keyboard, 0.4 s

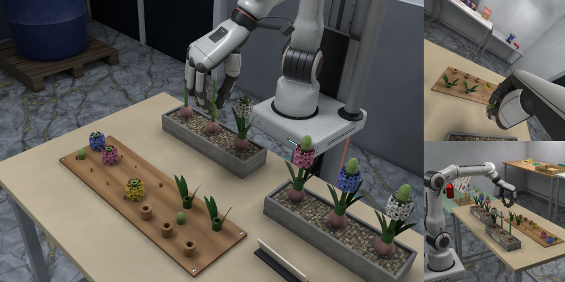R 20 539 914, -1 100 1, -89 -1 -46, 7, tips 22 51 176, 30 84 178, 6 76 178, -18 74 173, -39 77 155. Base. Camera 764, 2 58 81, 100 -3 0

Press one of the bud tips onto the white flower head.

> d41 r26 w47 q15 x7
